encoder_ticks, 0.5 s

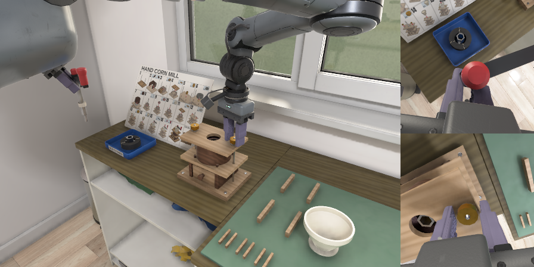R joints 68 61 -92 107 -72 -16 168, 401 -328 953, 0 0 -100, -57 -82 0, 34. L joints 77 71 -99 115 -41 3 64, 453 239 1044, 23 -52 -82, -91 -42 0, 15. Torso joints 641. Base. Camera -299 -462 1366, 83 28 -49, 30 -95 -3
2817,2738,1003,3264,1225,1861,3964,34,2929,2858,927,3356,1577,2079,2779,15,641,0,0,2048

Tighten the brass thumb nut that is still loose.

2870,2735,937,3270,1248,1877,3480,34,2930,2860,928,3357,1576,2082,2780,0,640,0,0,2048
